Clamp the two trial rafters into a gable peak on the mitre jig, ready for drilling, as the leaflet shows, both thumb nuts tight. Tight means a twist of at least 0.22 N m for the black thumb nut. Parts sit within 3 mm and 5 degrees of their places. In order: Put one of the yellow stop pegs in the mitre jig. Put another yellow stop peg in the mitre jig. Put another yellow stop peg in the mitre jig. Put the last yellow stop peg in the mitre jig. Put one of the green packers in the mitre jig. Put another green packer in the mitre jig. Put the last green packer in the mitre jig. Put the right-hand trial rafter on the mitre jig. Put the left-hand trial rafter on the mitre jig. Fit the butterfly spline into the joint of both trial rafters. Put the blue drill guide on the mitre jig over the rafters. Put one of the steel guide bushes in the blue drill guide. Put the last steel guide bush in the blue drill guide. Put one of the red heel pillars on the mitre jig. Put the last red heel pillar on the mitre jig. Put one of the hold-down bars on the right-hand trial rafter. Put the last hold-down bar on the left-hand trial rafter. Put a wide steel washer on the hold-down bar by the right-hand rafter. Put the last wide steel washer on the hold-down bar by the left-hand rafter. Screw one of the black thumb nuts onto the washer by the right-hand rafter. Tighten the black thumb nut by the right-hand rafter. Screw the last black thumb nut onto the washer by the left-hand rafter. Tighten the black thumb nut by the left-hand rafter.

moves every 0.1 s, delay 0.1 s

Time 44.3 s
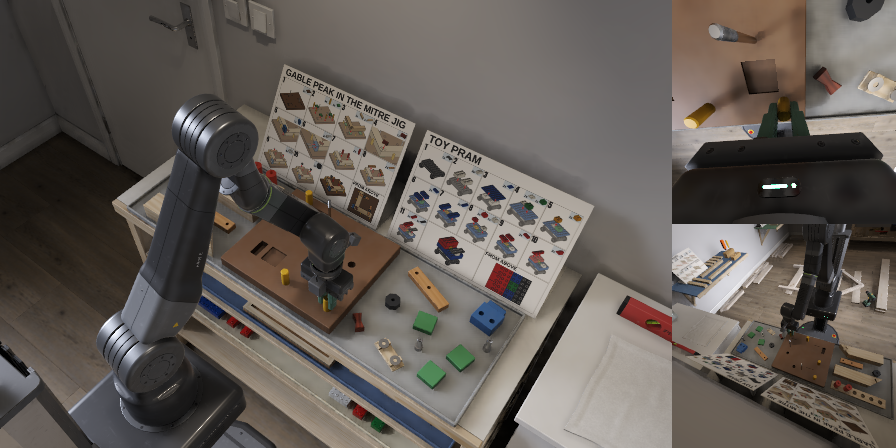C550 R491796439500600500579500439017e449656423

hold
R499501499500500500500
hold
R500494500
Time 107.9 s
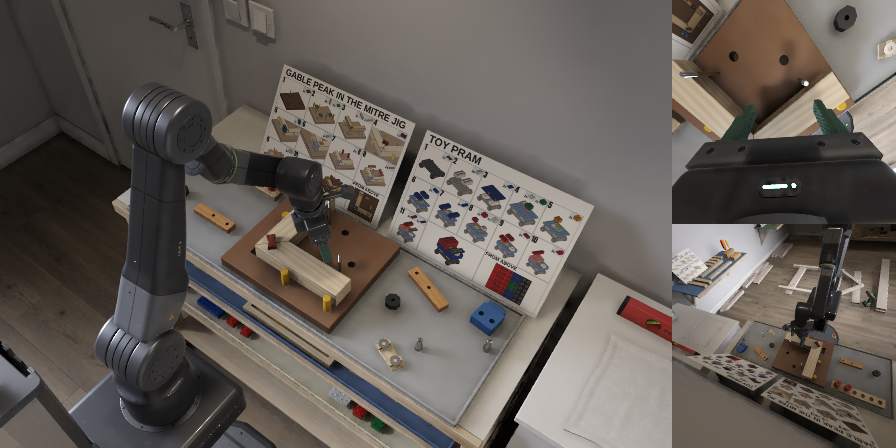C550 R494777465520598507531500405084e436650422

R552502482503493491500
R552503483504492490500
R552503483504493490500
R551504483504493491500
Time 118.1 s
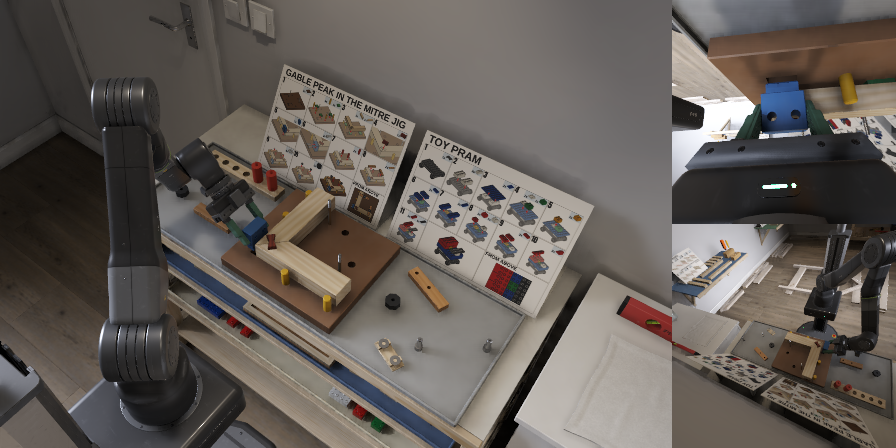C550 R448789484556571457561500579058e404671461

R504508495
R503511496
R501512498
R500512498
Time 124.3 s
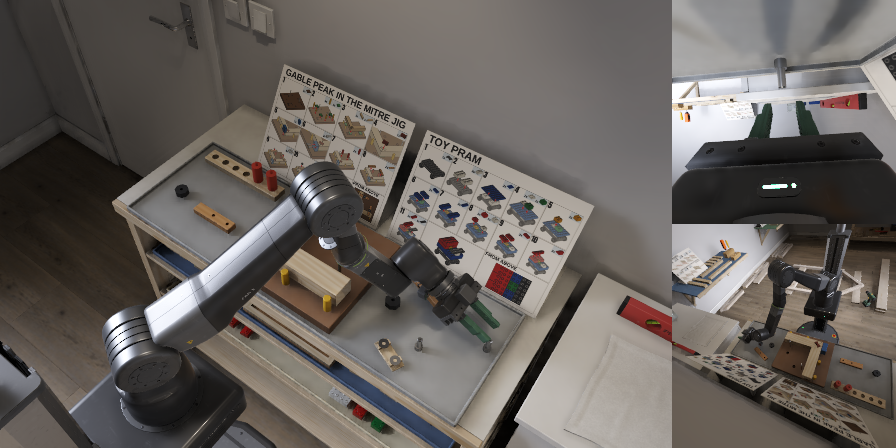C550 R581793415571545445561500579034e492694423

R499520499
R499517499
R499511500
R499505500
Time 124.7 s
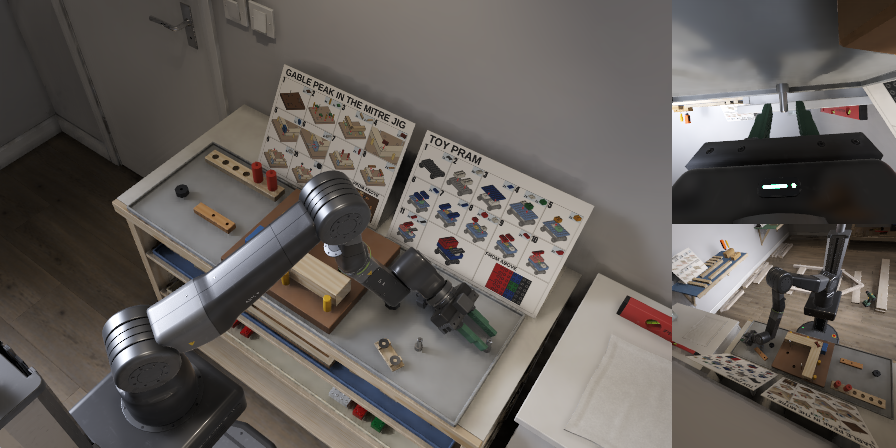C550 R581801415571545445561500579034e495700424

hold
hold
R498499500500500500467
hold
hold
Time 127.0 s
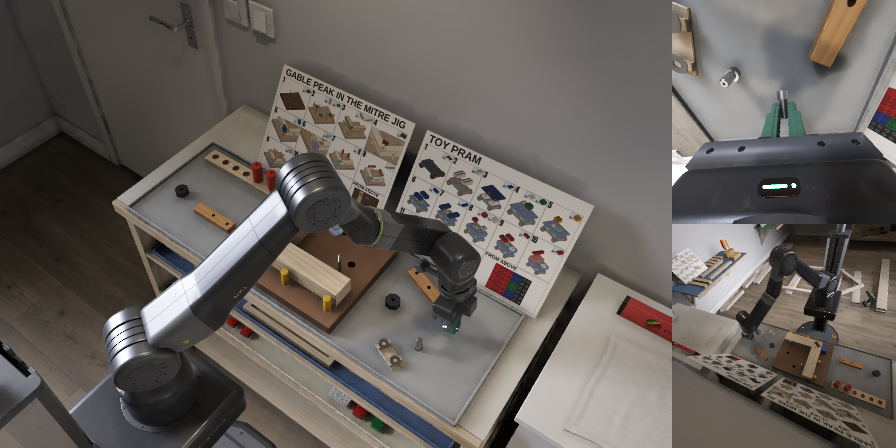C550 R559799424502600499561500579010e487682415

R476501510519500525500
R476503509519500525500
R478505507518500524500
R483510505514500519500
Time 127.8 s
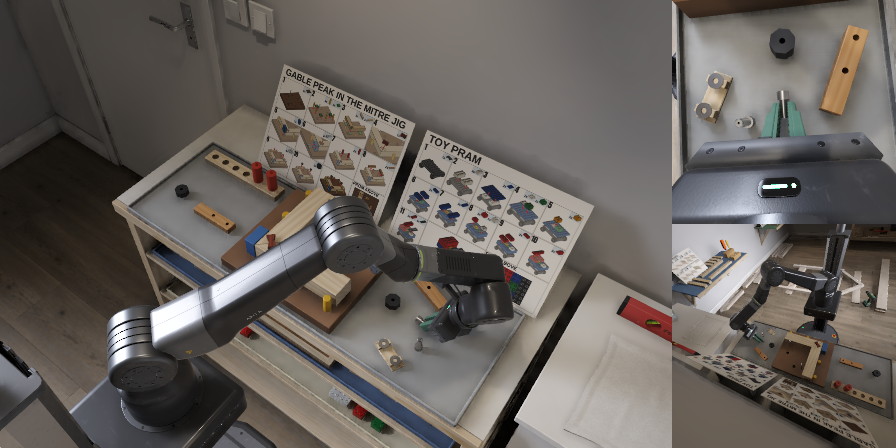C550 R547806430456584533561500579010e500698407

hold
hold
hold
hold
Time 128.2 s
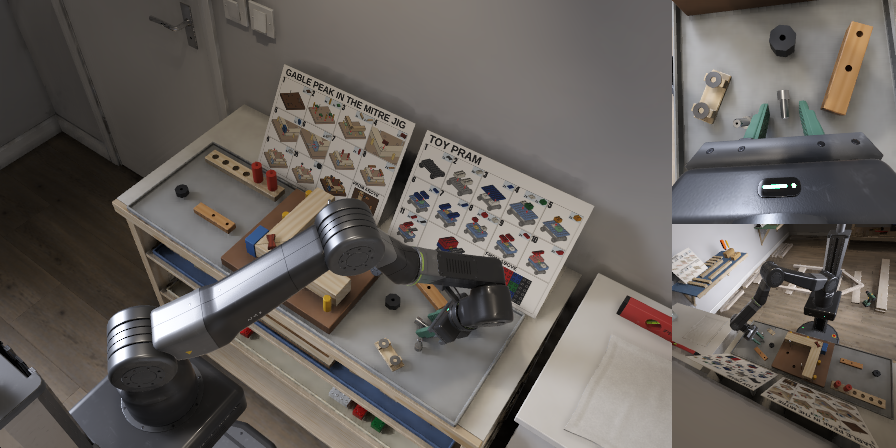C550 R547807430456584533561500579042e500698407

R499499500500500499500
R498498501498500497500
R497497501496500495500
R495497502494500492500
R495498503492500489500
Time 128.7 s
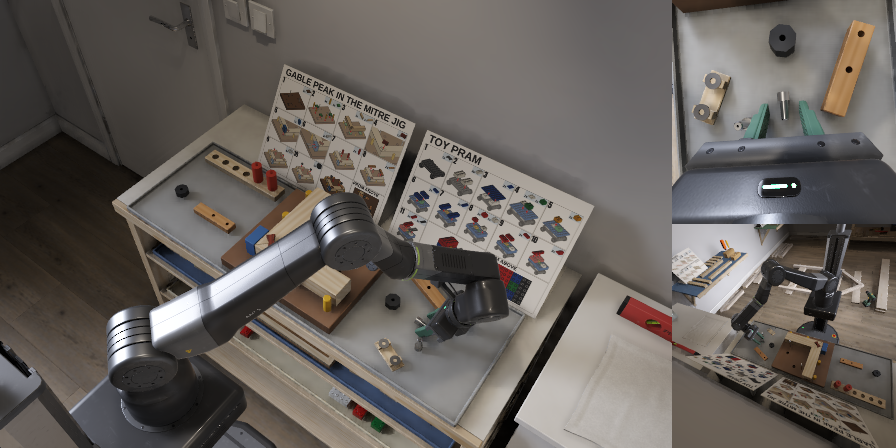C550 R546806431463588529561500579042e497694409

R494499504491500487500
R494499504491500487500
R495499503490500488500
R495500502490500488500
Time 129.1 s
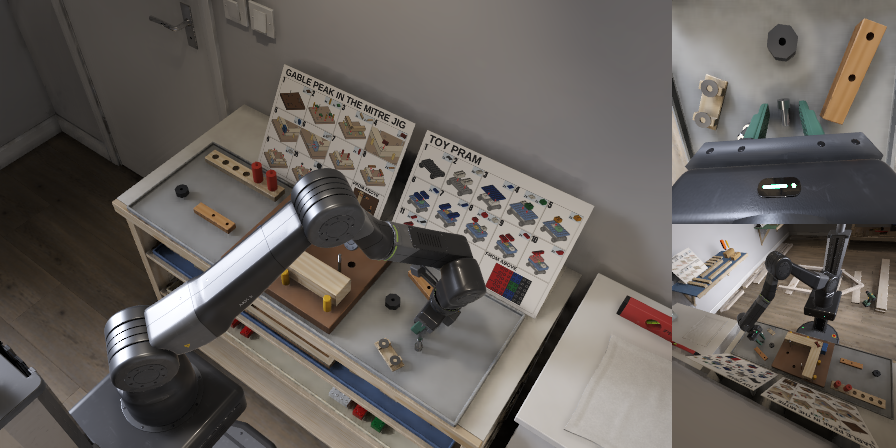C550 R545806432480597516561500579042e490685415

R494500503490500487500
R494500503491500487500
R495500503492500490500
R497500502494500493500
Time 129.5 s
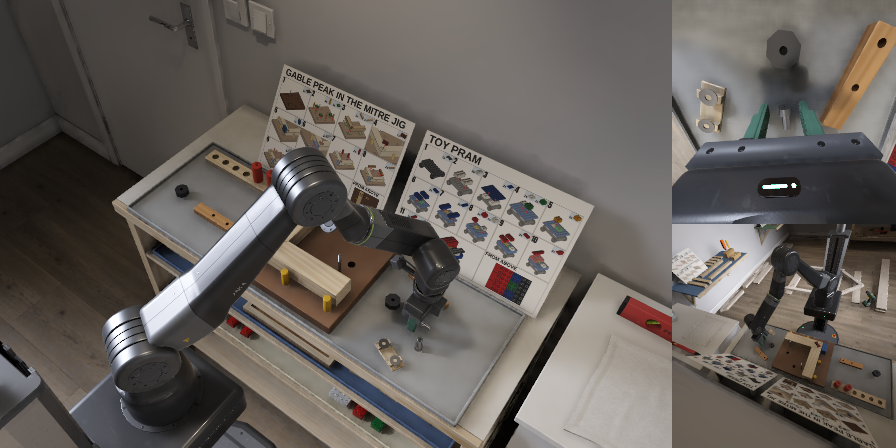C550 R543807434498600501561500579042e483680420

R498500501497500496500
R498499500499500498500
hold
hold
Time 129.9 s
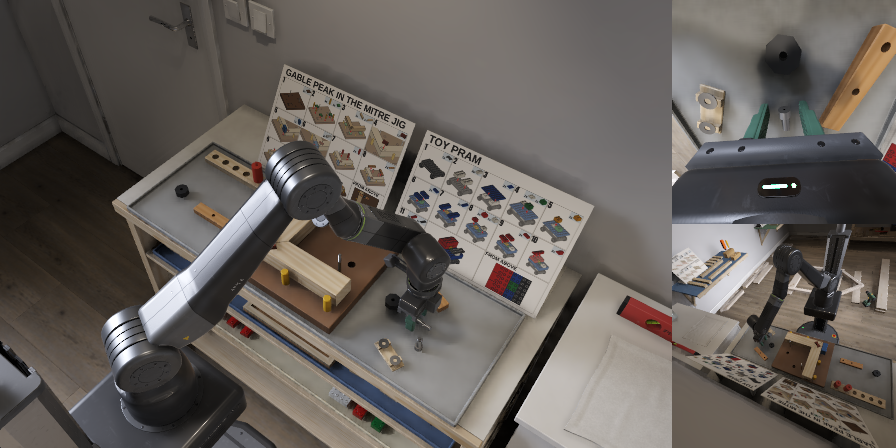C550 R542807434500600500561500579042e481679422

R499500500500499500500
R499501500500497500500
R499502500500497500500
R499501500500498500500
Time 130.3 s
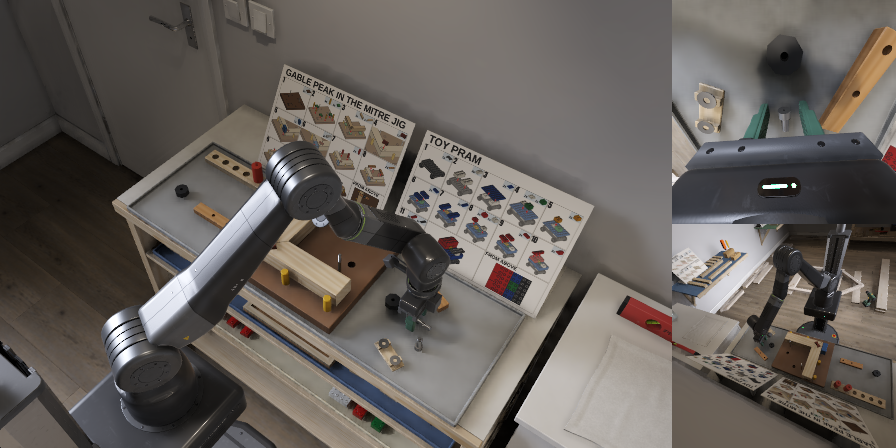C550 R542808434500600500559500581042e482679422

hold
R498499499500499500500
R498500499500499500460
R499499500500500500460
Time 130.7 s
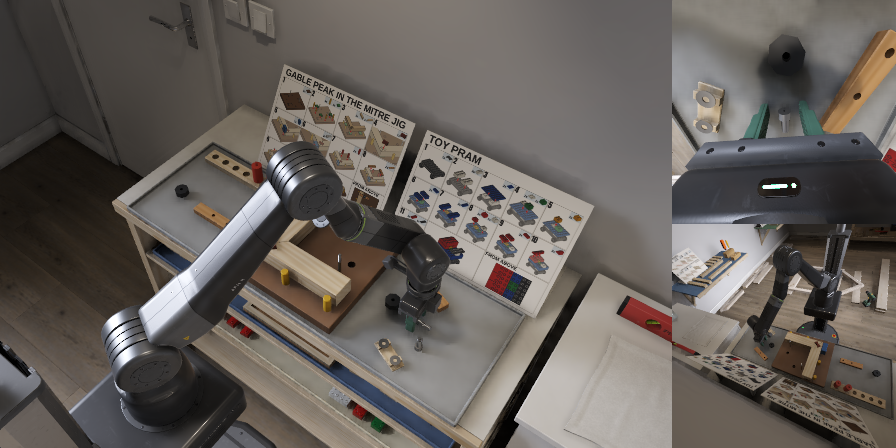C550 R542808434500600500557500582042e482680422

R499499500500500500460
hold
R499499500500500500475
R499499500
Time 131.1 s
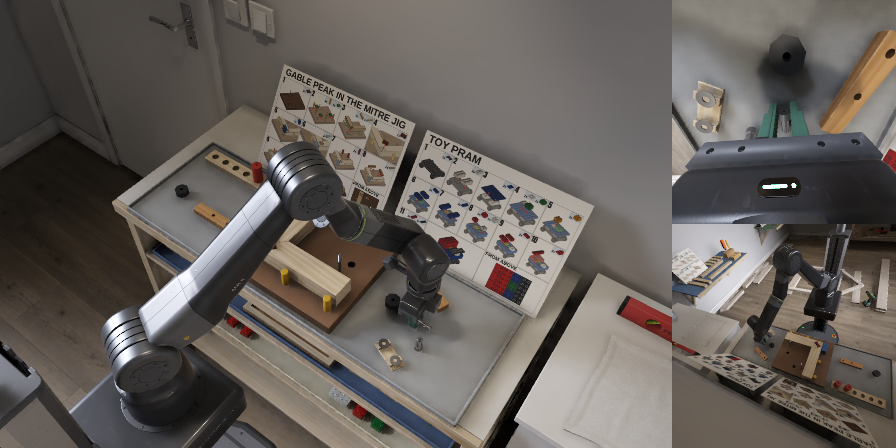C550 R542808434500600500557500582016e482680422

hold
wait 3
R498489500
R497477501
R490465505
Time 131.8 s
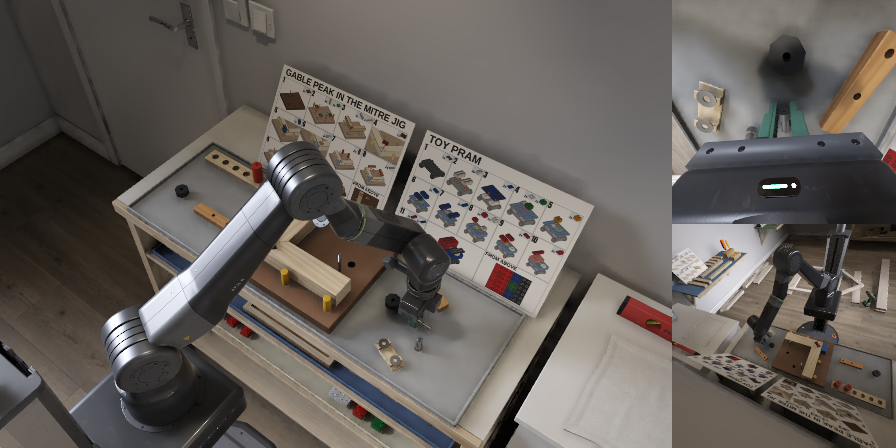C550 R542805434500600500558500582016e480677421

R481459511
R471459517500501499500
R464465520499501499500
R460471523
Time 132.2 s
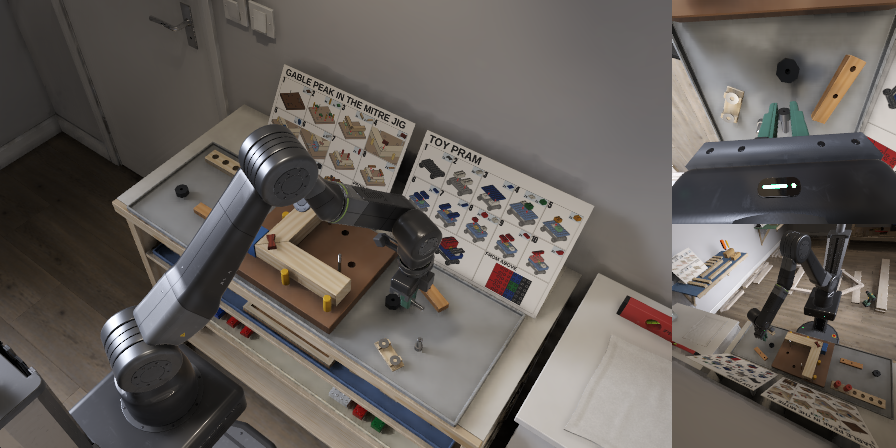C550 R533789440501600499558500581016e466665421

R458475524499500499500
R456479525
R454482526500501499500
R454485527
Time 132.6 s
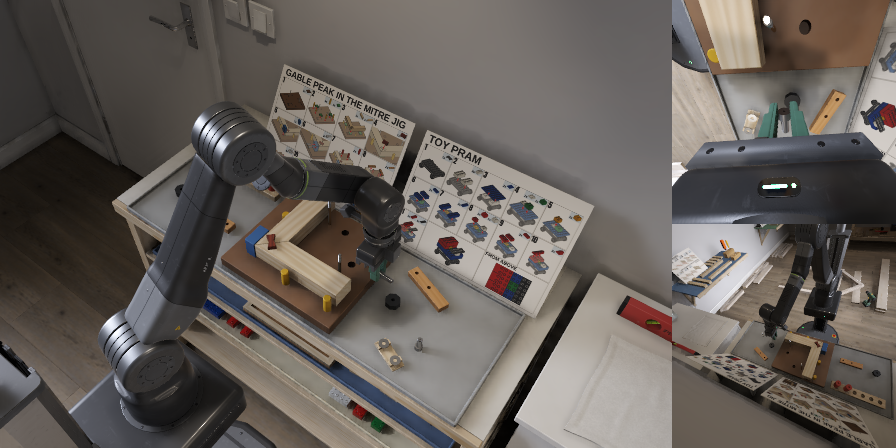C550 R515779450503600498559500581016e450656422

R454487527499500499500
R453490527
R453492527499501500500
R453493527500501499500
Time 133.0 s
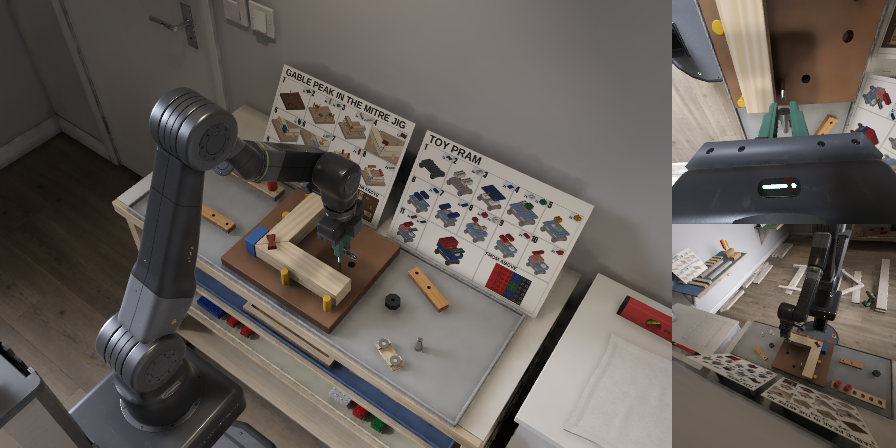C550 R495774463505600497559500581016e437652424

R453495527500500499500
R453497527499500499500
R453500527
R452502527500501500500
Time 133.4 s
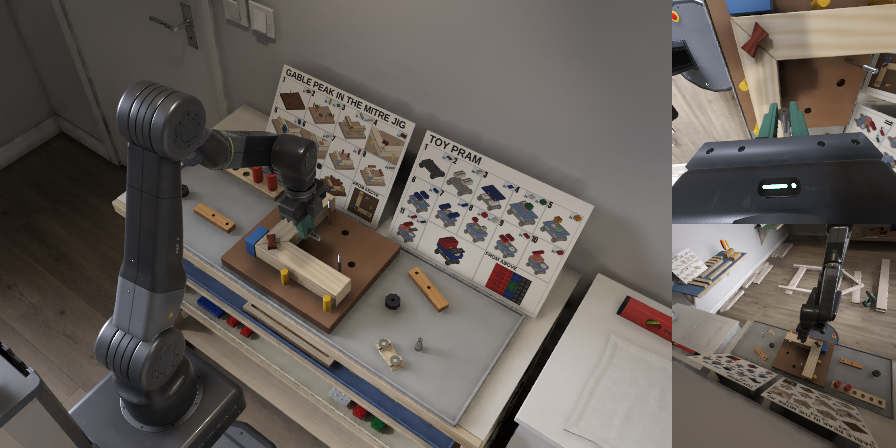C550 R475772475507600495560500580016e426650427

R453504527500501500500
R454507527499500499500
R454510526499500499500
R455516525
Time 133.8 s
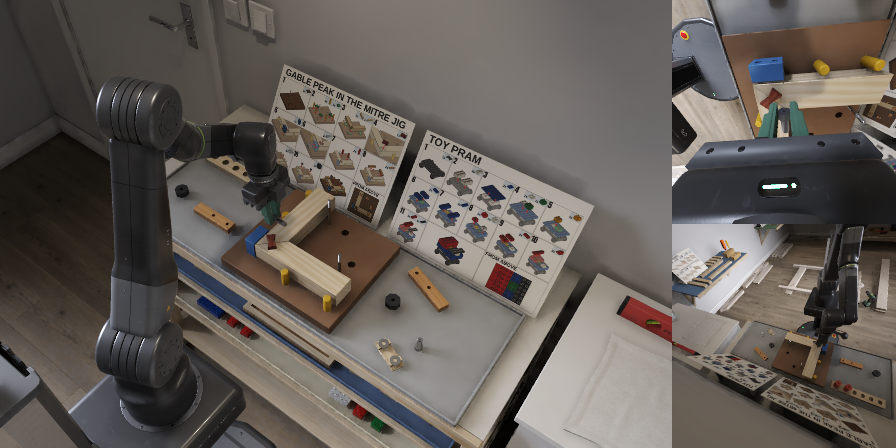C550 R454775487508599493560500580016e417652434

R459522523500501500500
R470532518
R481538511500500500500
R491533505
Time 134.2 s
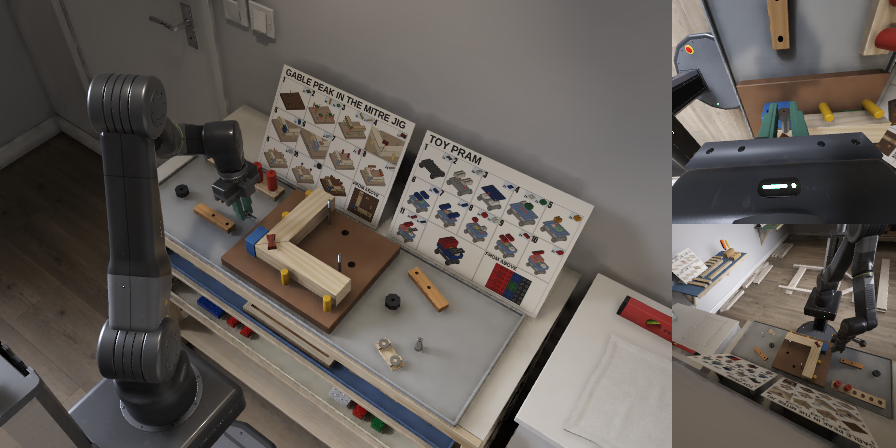C550 R438789497509599492561501579016e412659446

R497523501
R500512498
R501503498
hold
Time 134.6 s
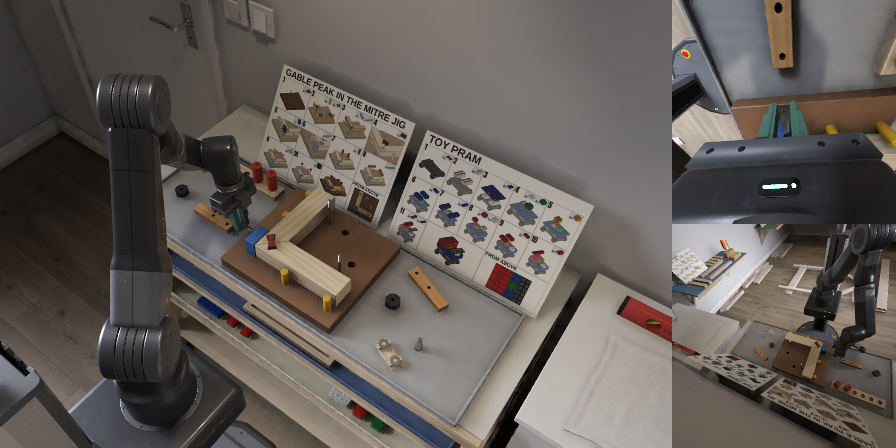C550 R437795497509599493561500579016e412662451

hold
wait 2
R501499498
hold
R501499498
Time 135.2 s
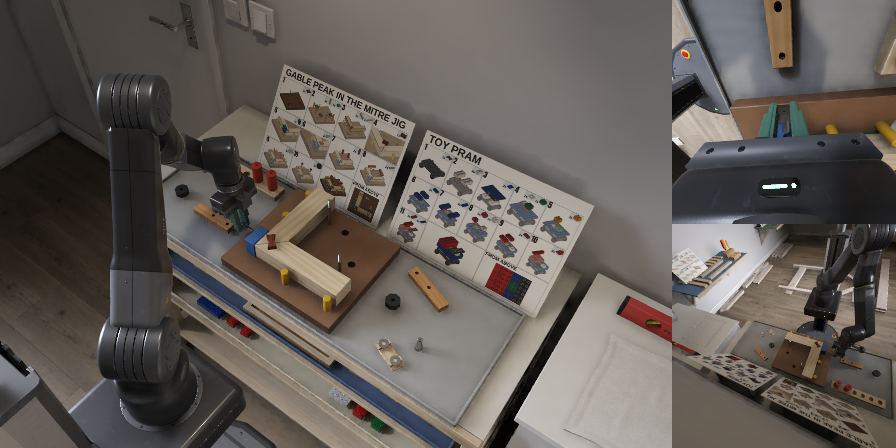C550 R438795497509599493561500579016e412662450

hold
hold
hold
R502499497500499500500
R504499496500498500500
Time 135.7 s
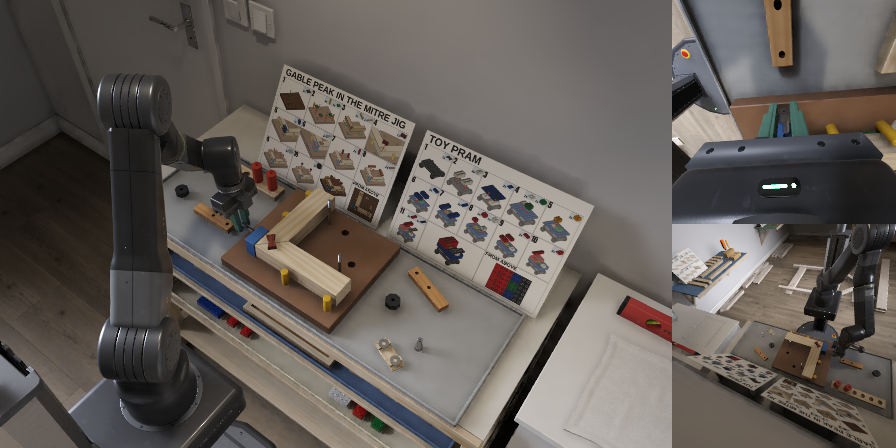C550 R438795497509599493560500580016e412662450

R505498496
R504498496
R504499495
R504500495
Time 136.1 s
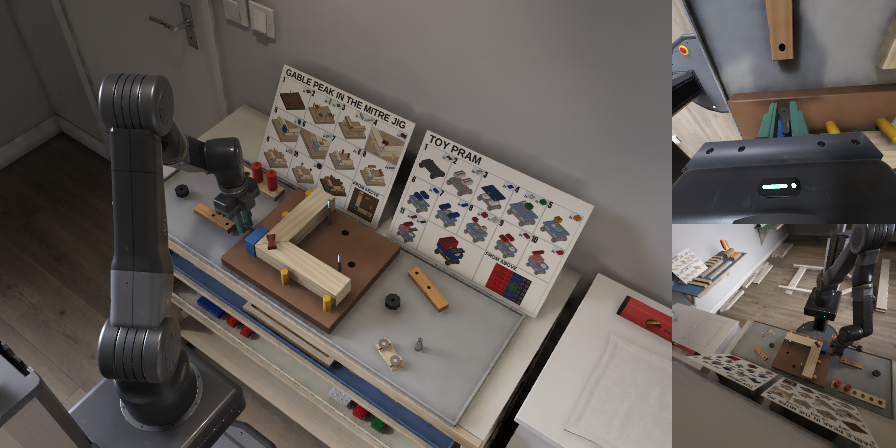C550 R440795495509599493559500580016e413662450

hold
R501499498
hold
hold
R504499496
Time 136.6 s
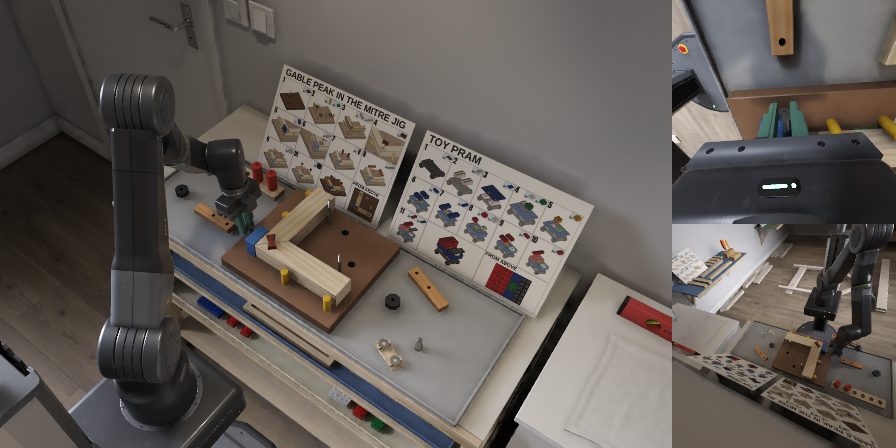C550 R441795495509599493559500580016e414662449

R507499494
R509499492
R508499492
R507499493
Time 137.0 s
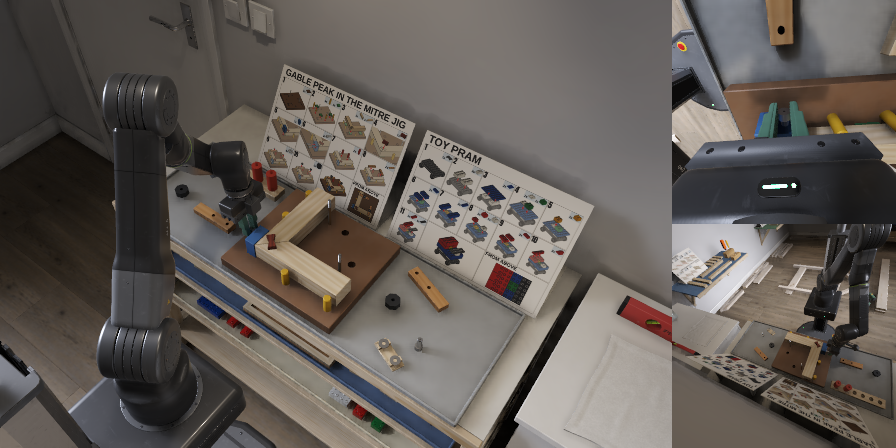C550 R444795492509599493559500580016e416661448

R506499495
R503499497
hold
R500500499500500499500
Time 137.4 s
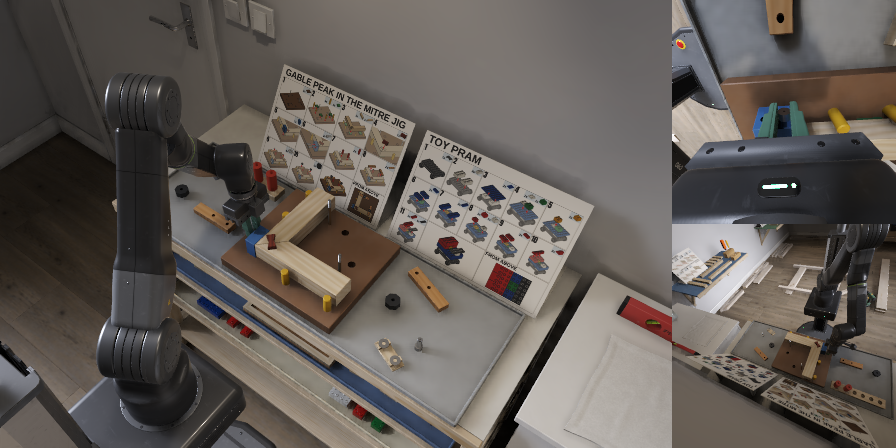C550 R445795491509599493559500580016e417661448

hold
hold
R501499498500500500510
R501499498500500500505
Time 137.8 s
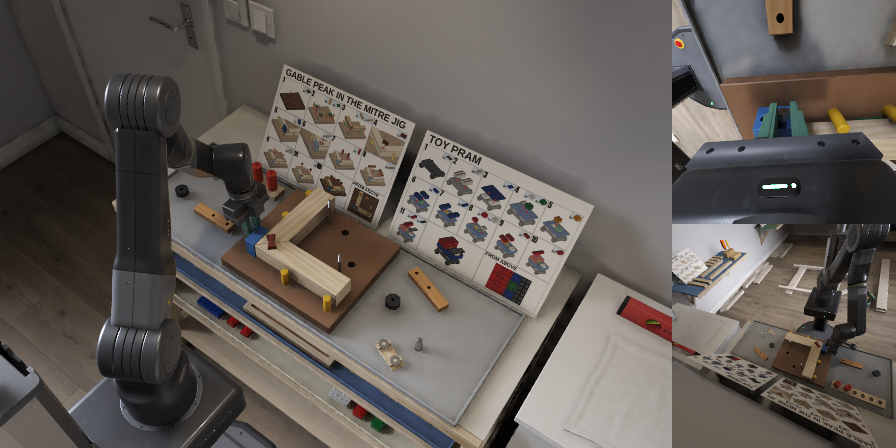C550 R445795491510599493559500580016e416661448

hold
hold
hold
hold
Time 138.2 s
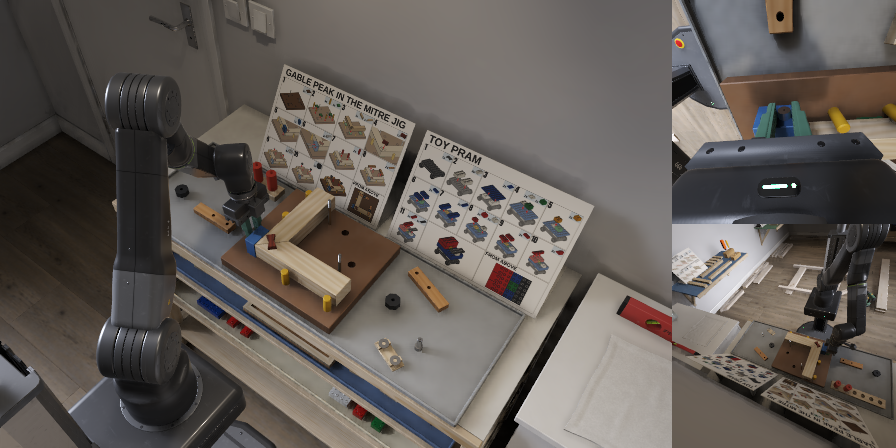C550 R446795491510599493559500580021e417661448

R499498499
R498490500
R497480501
R498474501
R502473498500500499513
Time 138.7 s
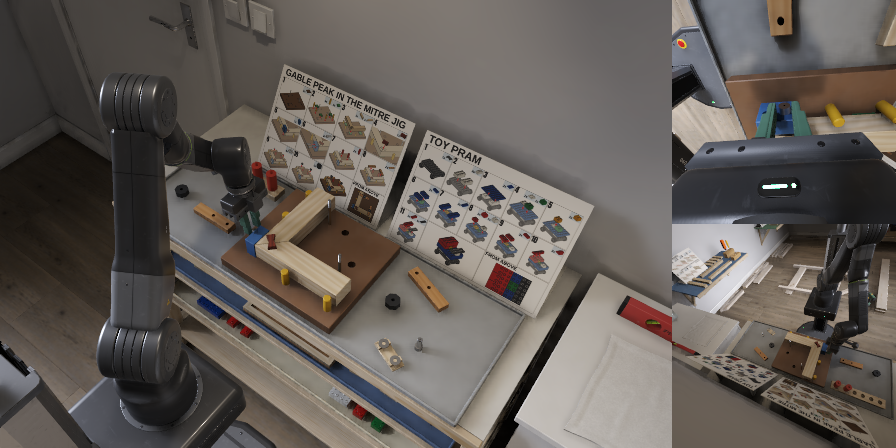C550 R445788492510599493559500580021e415657443

R515476488498500496500
R529479476495501494500
R538484469494501493500
R543487466494500492500
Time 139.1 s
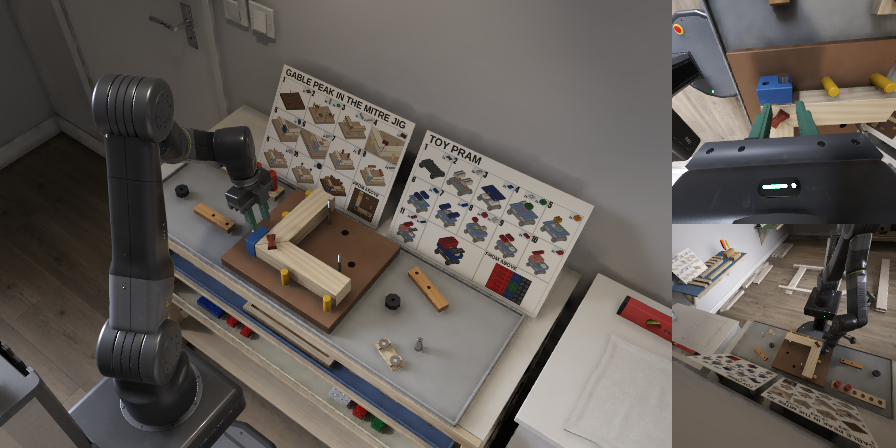C550 R455779483517598487560500580034e418653436

R545490465494500491500
R545492465494500491500
R545493465493500491500
R545494465493501490500
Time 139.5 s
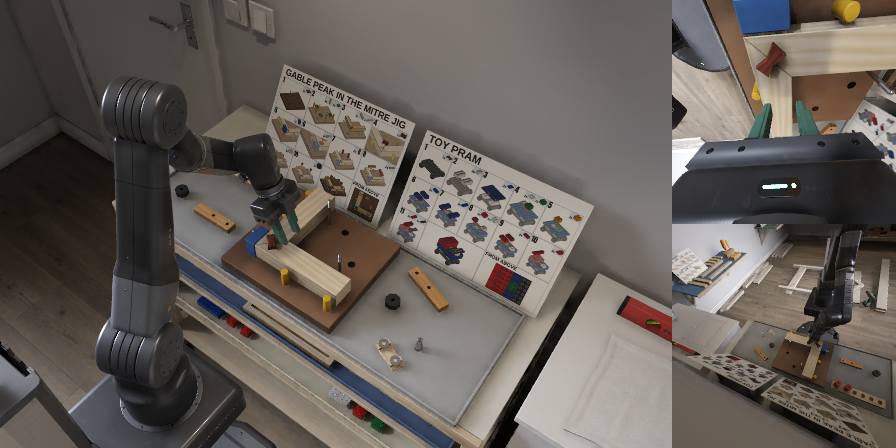C550 R475775468529593478560500580034e424651431

R545495464494501490500
R545497464494500491500
R545497465493500491500
R545498465493500491500
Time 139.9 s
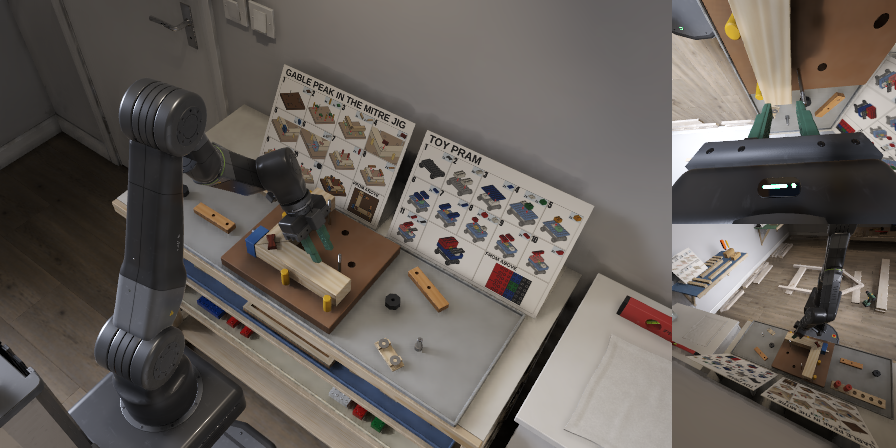C550 R494774453540586469561500579034e432652429

R544499465493500491500
R544501465494500491500
R544502465494500491500
R544503464494500491500
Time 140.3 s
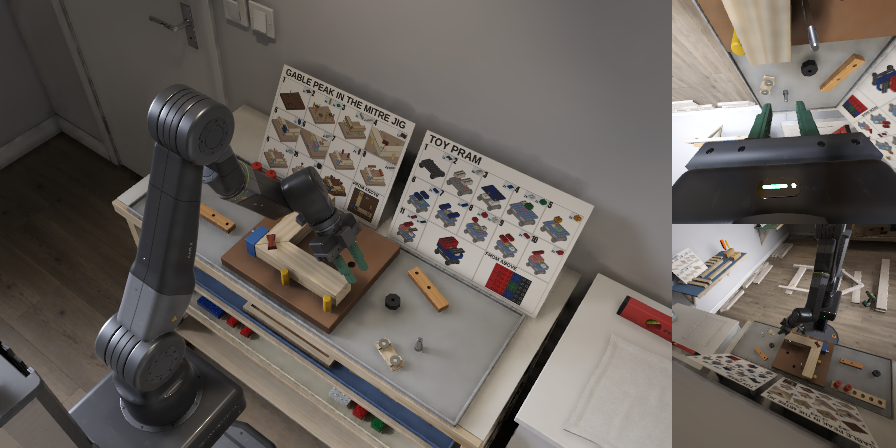C550 R516774436551576460561500579034e443655427

R544505465494500491500
R544507466493500491500
R543511467494500491500
R540516469494500491500
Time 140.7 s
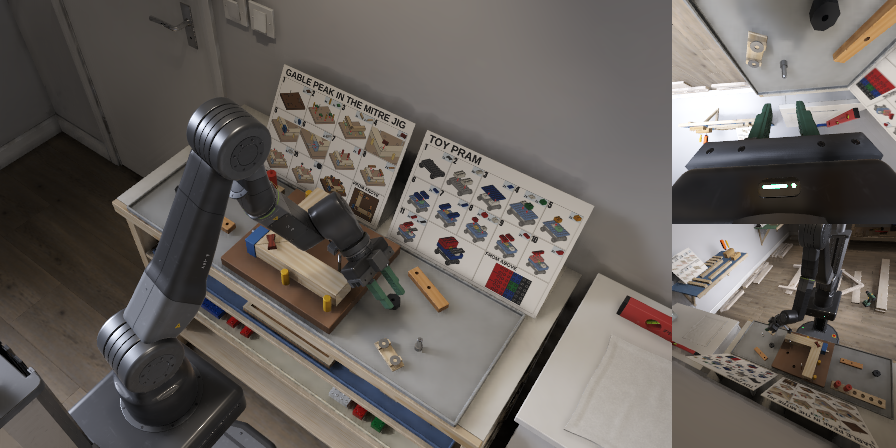C550 R535778422560565453561500579034e458661424

R529524476496500493500
R518529485497500496500
R508527493
R502522498500499499500
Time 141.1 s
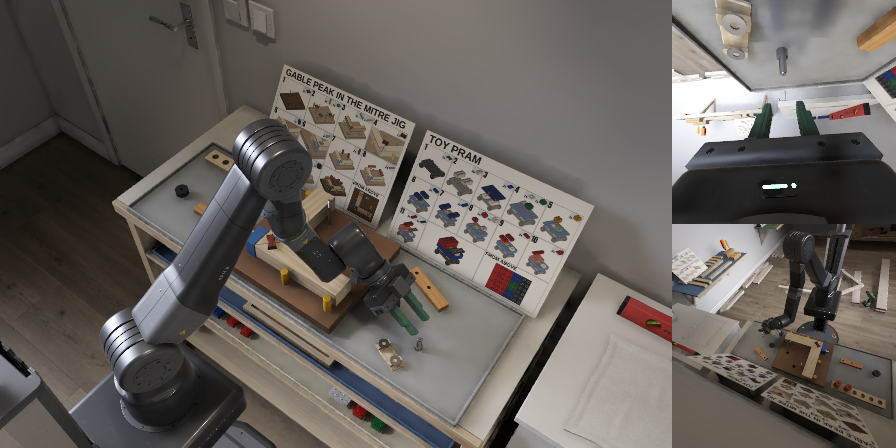C550 R542789416563560451562500579034e472671424

R499512500
hold
hold
hold
hold
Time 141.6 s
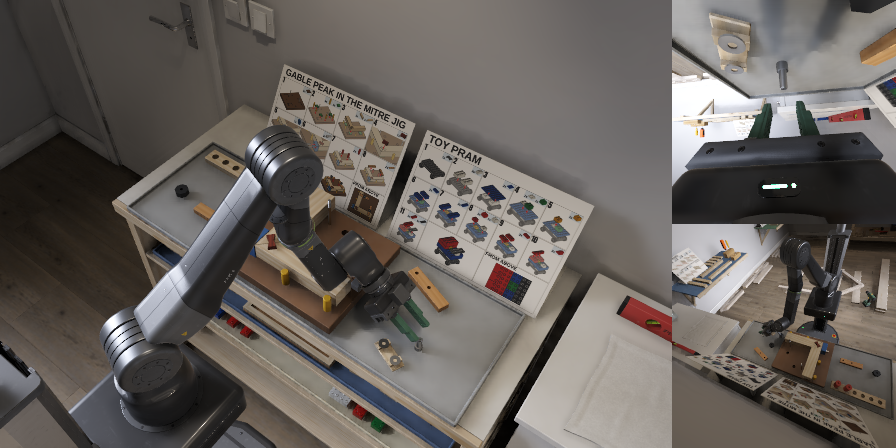C550 R542791416563560451561500579034e474673425

hold
R498499500
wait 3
R499506501
R499513502
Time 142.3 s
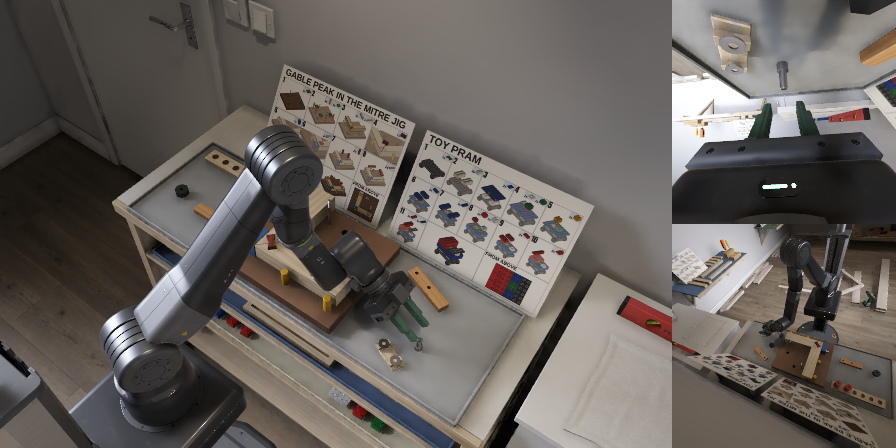C550 R542791416563560451561500579034e475674425

R500519501
R499521500
R499518499
R499512500
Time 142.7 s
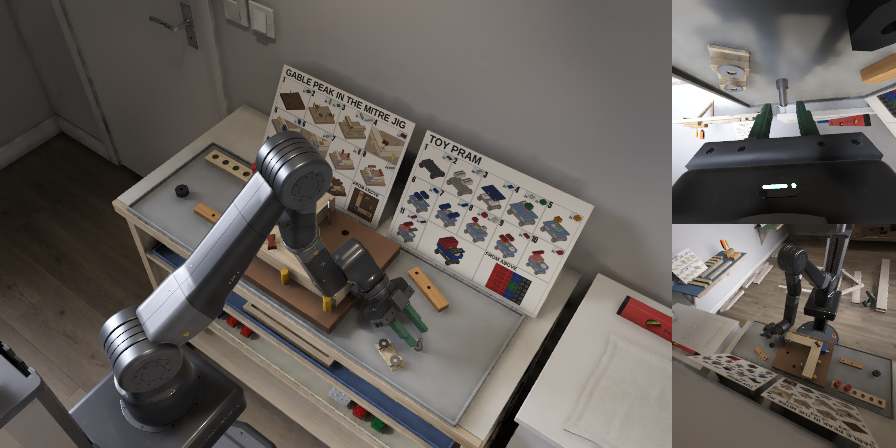C550 R542800417563560451561500579034e480680428

R499505500
R499501500
hold
R499499500500500500466
hold
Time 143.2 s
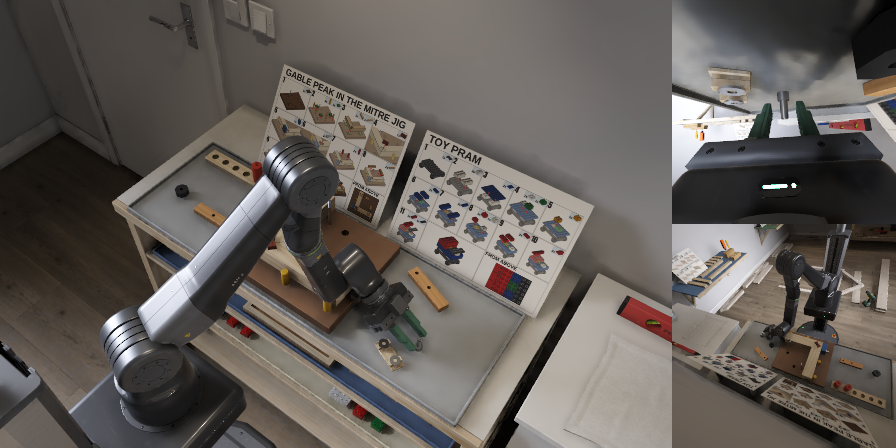C550 R542803417563560451561500579034e480682428

hold
hold
hold
hold
hold
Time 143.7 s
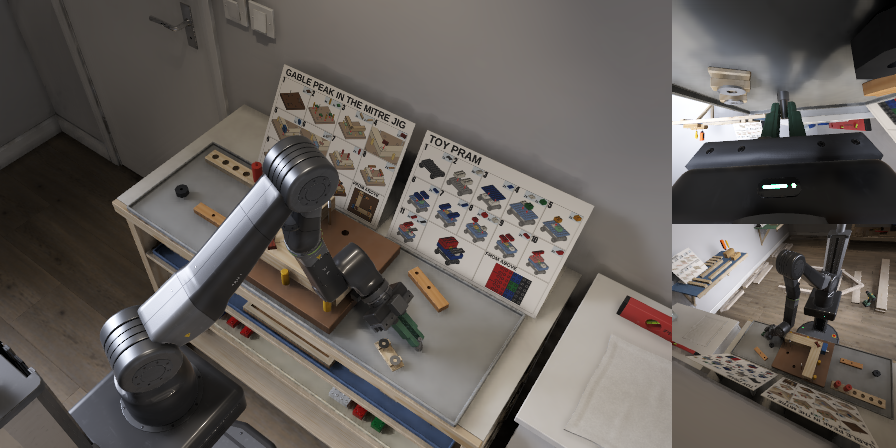C550 R542802417563560451561500579010e480682428

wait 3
R499493500501500502500
R499487500503500505500
R499487500508501511500
R499491501512501516500
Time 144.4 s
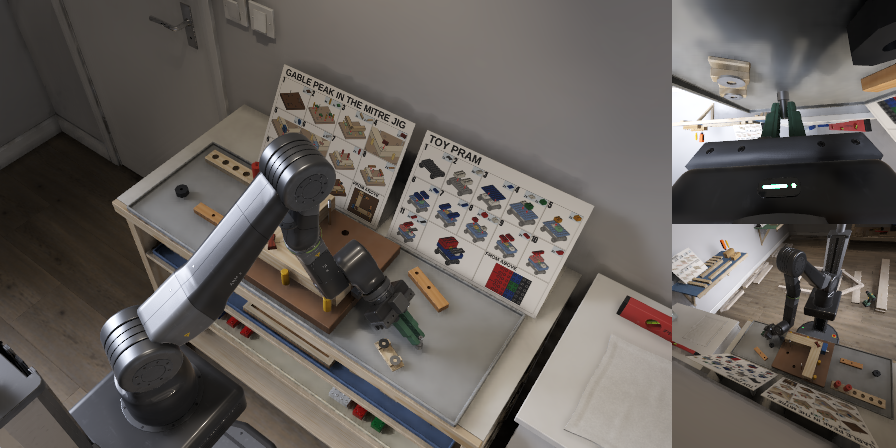C550 R542799417560565453561501579010e477676425

R499495502514500518500
R499497502514500518500
R499498502514500518500
R498499502514500518500
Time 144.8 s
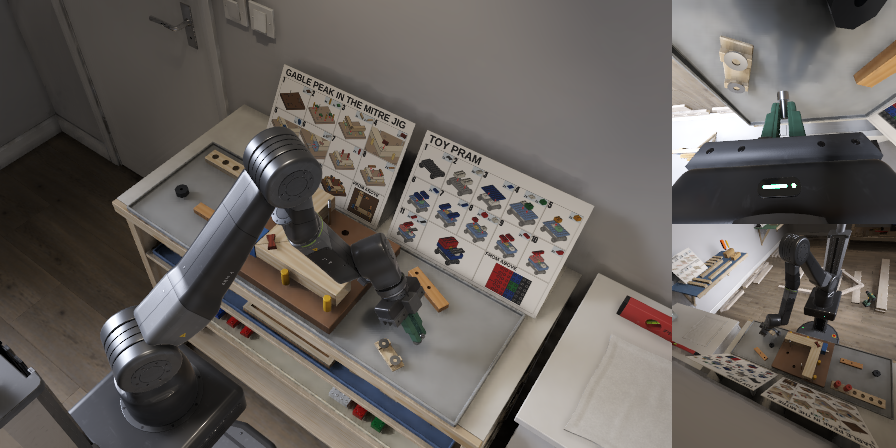C550 R542798418539587469561500579010e473670420

R498500502514500518500
R497501503515500520500
R496502504517500523500
R496502504518500525500
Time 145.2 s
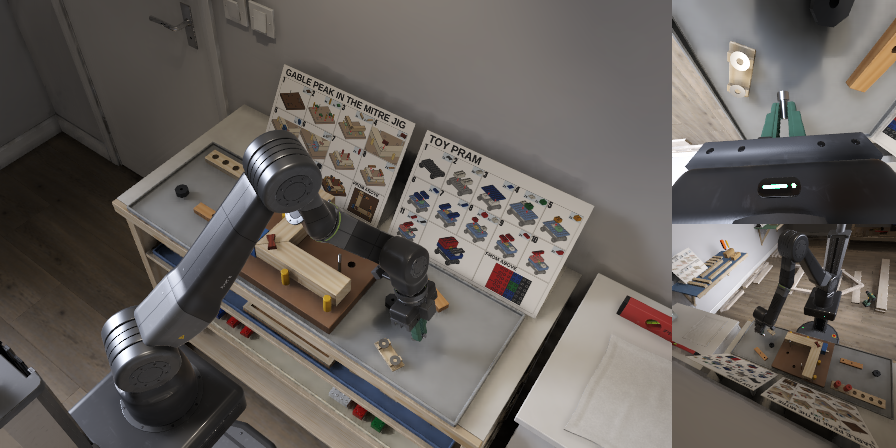C550 R542798419513599490562500579010e477670414

R497502504519500525500
R497502504520500525500
R497502504520500525500
R497503503519500525500
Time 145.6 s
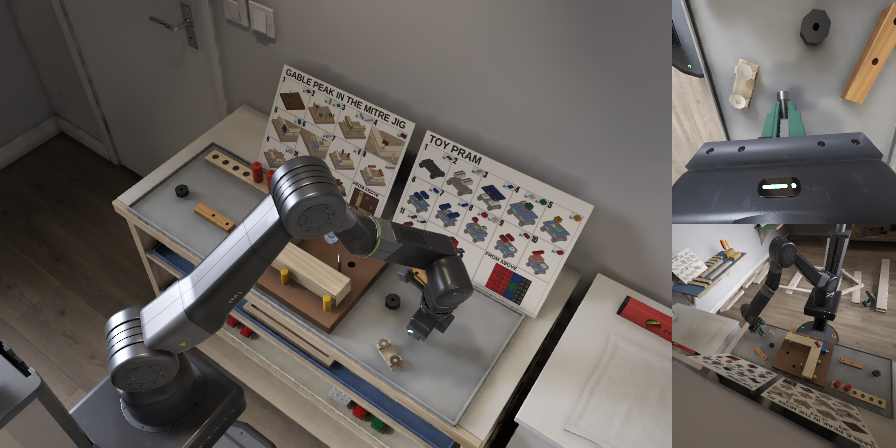C550 R541799421477595519562499579010e489681406

R497506502517499524500
R497509501514499520500
R497512500510500514500
R497511500506501508500
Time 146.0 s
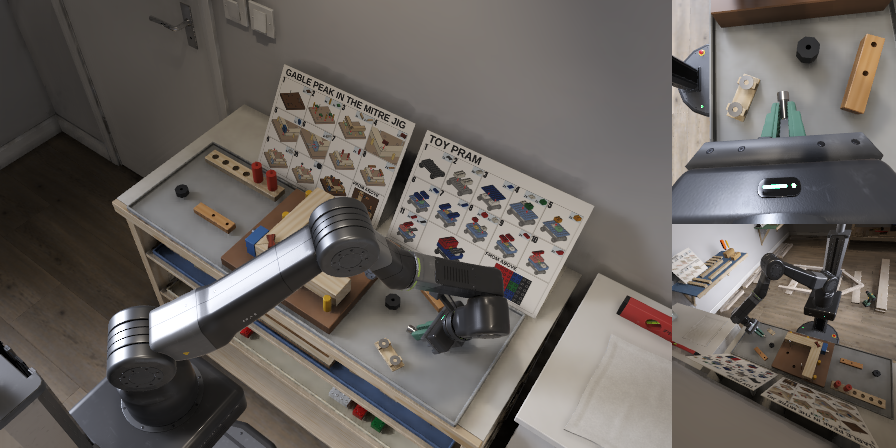C550 R541802422449577539561500579010e501697401

R498510500503501504532
R499507499500500501500
hold
R498500500
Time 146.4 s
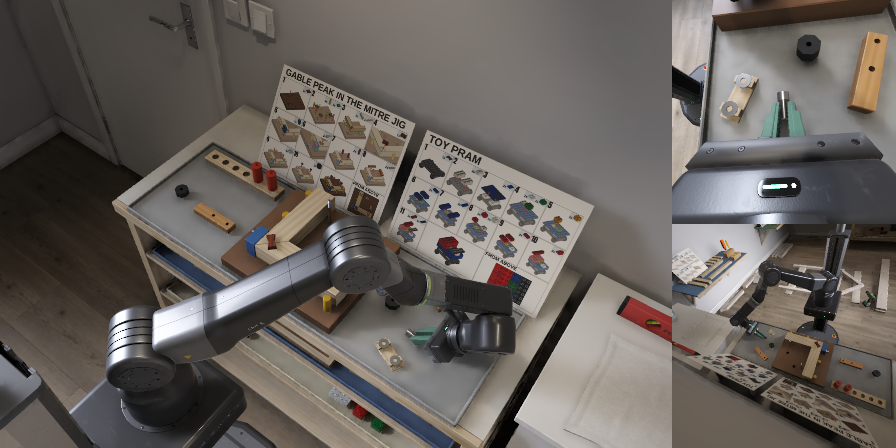C550 R541806422446573542561500579010e503701400

hold
R499499500
hold
R498499500499500498500
